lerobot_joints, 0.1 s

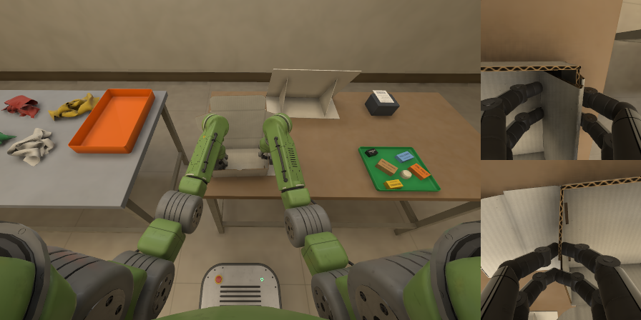R joints -10 1 52 55 33 -112 -42, 603 -126 67, 28 -2 -96, 4 100 -1, 0, tips 18 -7 146, 18 5 145, -18 -1 141, -18 -9 146. L joints -13 9 50 39 36 -126 -33, 564 122 32, 0 14 -99, -2 99 14, 31, tips 18 17 145, 18 -30 146, -18 -29 145, -18 17 144. Torso joints 701. Base. Head 0 55. Camera 100 -1 737, 57 0 -82, 0 -100 0
{"right_j1.pos": -9.5, "right_j2.pos": 0.9, "right_j3.pos": 52.3, "right_j4.pos": 54.8, "right_j5.pos": 33.1, "right_j6.pos": -112.2, "right_j7.pos": -42.5, "right_grip.pos": 0, "right_thumb_x.pos": 17.9, "right_thumb_y.pos": -6.6, "right_thumb_z.pos": 145.9, "right_index_x.pos": 18.4, "right_index_y.pos": 5.2, "right_index_z.pos": 145.5, "right_middle_x.pos": -18.4, "right_middle_y.pos": -0.8, "right_middle_z.pos": 140.5, "right_ring_x.pos": -18.4, "right_ring_y.pos": -8.5, "right_ring_z.pos": 146.0, "left_j1.pos": -12.8, "left_j2.pos": 9.5, "left_j3.pos": 50.2, "left_j4.pos": 39.4, "left_j5.pos": 36.2, "left_j6.pos": -125.5, "left_j7.pos": -33.0, "left_grip.pos": 24, "left_thumb_x.pos": 18.4, "left_thumb_y.pos": 16.9, "left_thumb_z.pos": 144.8, "left_index_x.pos": 18.4, "left_index_y.pos": -29.7, "left_index_z.pos": 145.7, "left_middle_x.pos": -18.4, "left_middle_y.pos": -29.1, "left_middle_z.pos": 145.4, "left_ring_x.pos": -18.4, "left_ring_y.pos": 17.2, "left_ring_z.pos": 144.4, "t1.pos": 701.0, "forward.pos": 0.0, "left.pos": 0.0, "turn_left.pos": 0.0, "pan.pos": 0.0, "tilt.pos": 55.1}

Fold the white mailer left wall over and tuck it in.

{"right_j1.pos": -9.5, "right_j2.pos": 2.0, "right_j3.pos": 50.4, "right_j4.pos": 53.3, "right_j5.pos": 32.6, "right_j6.pos": -110.9, "right_j7.pos": -43.4, "right_grip.pos": 0, "right_thumb_x.pos": 19.1, "right_thumb_y.pos": 24.2, "right_thumb_z.pos": 125.0, "right_index_x.pos": 18.4, "right_index_y.pos": -36.9, "right_index_z.pos": 112.4, "right_middle_x.pos": -18.4, "right_middle_y.pos": -32.5, "right_middle_z.pos": 117.3, "right_ring_x.pos": -18.4, "right_ring_y.pos": 33.7, "right_ring_z.pos": 113.8, "left_j1.pos": -12.7, "left_j2.pos": 10.0, "left_j3.pos": 50.4, "left_j4.pos": 38.9, "left_j5.pos": 36.6, "left_j6.pos": -126.2, "left_j7.pos": -32.7, "left_grip.pos": 12, "left_thumb_x.pos": 18.4, "left_thumb_y.pos": 16.5, "left_thumb_z.pos": 144.7, "left_index_x.pos": 18.4, "left_index_y.pos": -25.3, "left_index_z.pos": 145.1, "left_middle_x.pos": -18.4, "left_middle_y.pos": -25.7, "left_middle_z.pos": 144.8, "left_ring_x.pos": -18.4, "left_ring_y.pos": 16.1, "left_ring_z.pos": 143.8, "t1.pos": 700.1, "forward.pos": -0.1, "left.pos": 0.0, "turn_left.pos": 0.0, "pan.pos": 0.1, "tilt.pos": 55.1}
